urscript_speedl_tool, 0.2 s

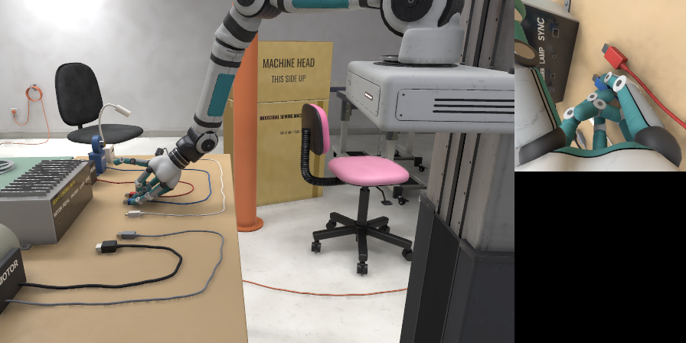R -336 432 1048, -75 65 -16, 64 62 -46, 87, tips 0 -118 127, 14 -6 150, -13 -17 93, -10 11 150, 12 4 124. Camera 452, 0 32 95, 100 -1 0

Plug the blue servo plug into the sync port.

speedl(in_tool([-0.010, -0.017, -0.008, 0.02, 0.03, 0.03]), a=5)
rq_move(139)
set_thumb([0.000, 0.000, 0.000])
set_index([0.000, 0.000, 0.000])
set_middle([0.000, 0.000, 0.000])
set_ring([0.000, 0.000, 0.000])
set_little([0.000, 0.000, 0.000])
